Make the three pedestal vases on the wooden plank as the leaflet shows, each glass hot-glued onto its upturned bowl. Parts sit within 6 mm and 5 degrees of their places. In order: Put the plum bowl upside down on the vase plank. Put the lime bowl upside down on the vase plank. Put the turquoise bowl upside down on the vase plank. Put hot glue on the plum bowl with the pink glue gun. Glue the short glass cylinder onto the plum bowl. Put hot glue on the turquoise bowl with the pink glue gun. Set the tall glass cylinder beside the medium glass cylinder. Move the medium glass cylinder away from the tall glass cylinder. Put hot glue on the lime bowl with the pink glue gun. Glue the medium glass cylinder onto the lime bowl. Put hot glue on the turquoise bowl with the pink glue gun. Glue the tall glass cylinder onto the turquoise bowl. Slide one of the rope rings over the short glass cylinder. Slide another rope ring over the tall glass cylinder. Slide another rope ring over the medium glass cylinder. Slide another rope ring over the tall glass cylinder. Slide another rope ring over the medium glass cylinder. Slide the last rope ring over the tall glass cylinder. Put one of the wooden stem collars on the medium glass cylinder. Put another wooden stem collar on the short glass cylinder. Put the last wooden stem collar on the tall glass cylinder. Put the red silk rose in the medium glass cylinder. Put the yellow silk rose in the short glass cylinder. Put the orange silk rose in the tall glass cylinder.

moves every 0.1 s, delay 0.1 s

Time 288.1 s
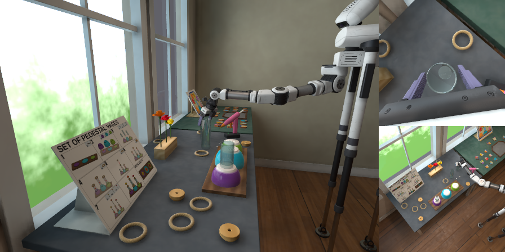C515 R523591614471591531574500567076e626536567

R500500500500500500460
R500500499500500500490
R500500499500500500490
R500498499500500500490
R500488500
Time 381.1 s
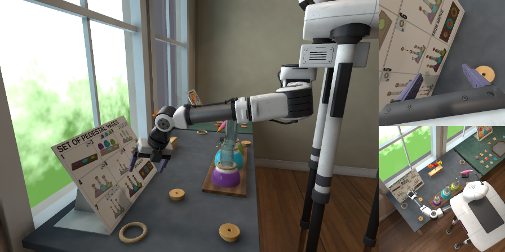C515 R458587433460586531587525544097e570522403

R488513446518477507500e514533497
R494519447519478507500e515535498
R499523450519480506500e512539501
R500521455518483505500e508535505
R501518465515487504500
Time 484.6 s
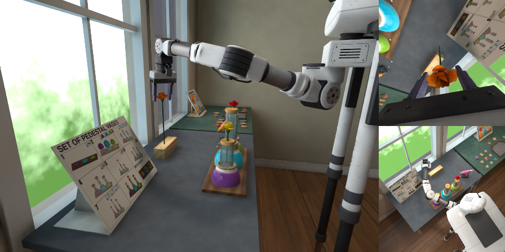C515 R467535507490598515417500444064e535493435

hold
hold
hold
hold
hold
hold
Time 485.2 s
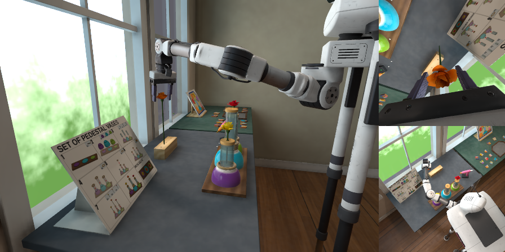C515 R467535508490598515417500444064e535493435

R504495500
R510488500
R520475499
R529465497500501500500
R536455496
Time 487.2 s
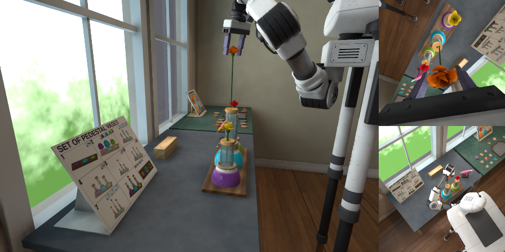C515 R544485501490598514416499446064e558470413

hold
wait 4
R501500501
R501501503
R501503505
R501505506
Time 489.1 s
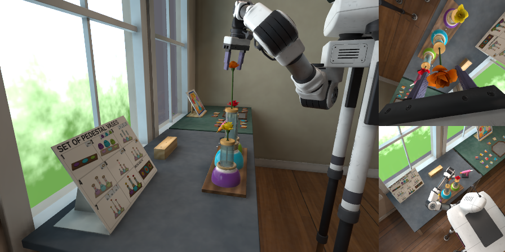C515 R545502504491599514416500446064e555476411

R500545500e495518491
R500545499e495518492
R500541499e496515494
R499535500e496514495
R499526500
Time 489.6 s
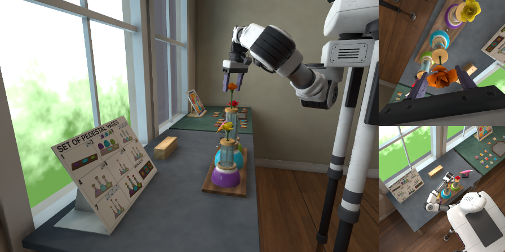C515 R546525504491598515415500447064e552485406

R499519499
R499511499
R499506500
hold
hold
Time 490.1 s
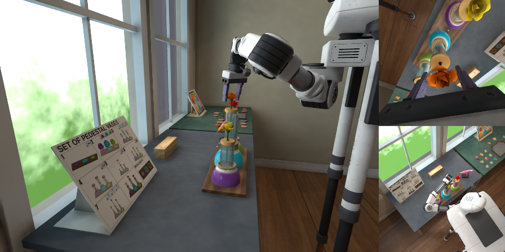C515 R546534504491598515415500447064e551489405

hold
R499500500500500501518
hold
hold
hold
hold
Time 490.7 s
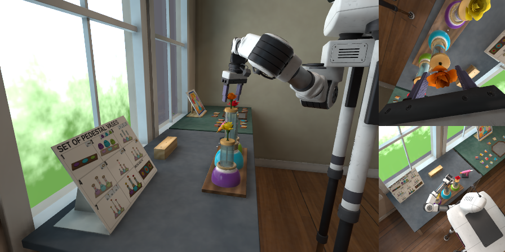C515 R545535504490598515415500447064e551489405

hold
hold
hold
R501496499
R501489499
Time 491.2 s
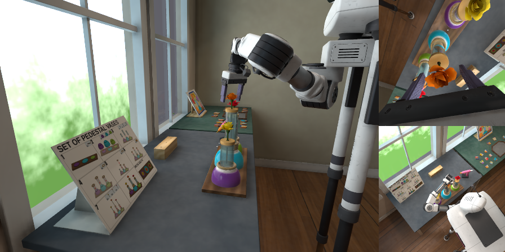C515 R545535504490598515415500447082e551489405

R501477499
R501462499e506484504
R502448499e508477506
R502437499e508474510
R501436500e507474512
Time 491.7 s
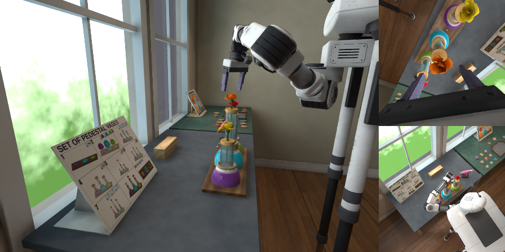C515 R546519503490598515415499447082e554483407

R501442500e507476513
R501454501e505481512
R501469501e504487509
R500484500e502492505
R499494500e501497502
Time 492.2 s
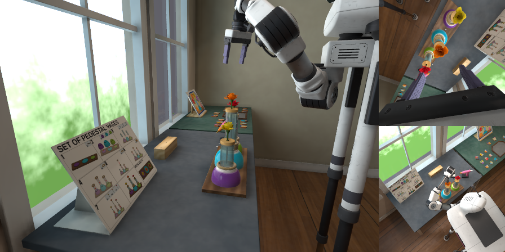C515 R546493503490598515415500447082e557472412

hold
hold
hold
hold
hold
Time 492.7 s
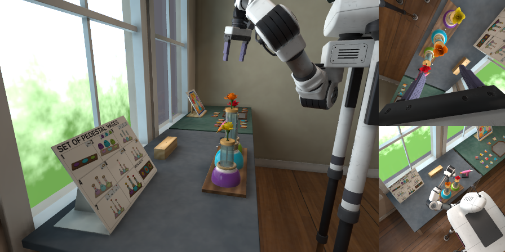C515 R546491503490598515416499446082e557471413

hold
hold
hold
hold
hold
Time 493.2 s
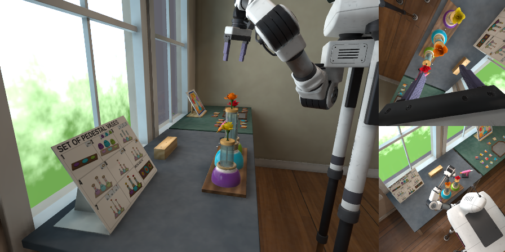C515 R546491503490598515416499446082e557471413

done
